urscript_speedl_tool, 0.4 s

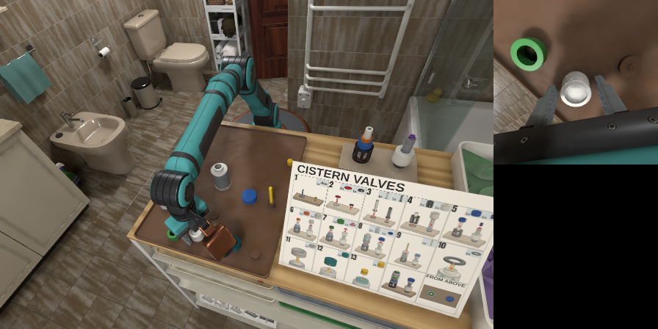R -231 712 376, 0 100 0, 67 0 74, 56. Base. Camera 737, -8 74 66, 99 11 0

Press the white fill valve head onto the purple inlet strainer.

speedl(in_tool([0.001, 0.000, 0.008, 0.00, 0.00, 0.00]), a=5)
rq_move(126)
set_base([0.000, 0.000, 0.000])
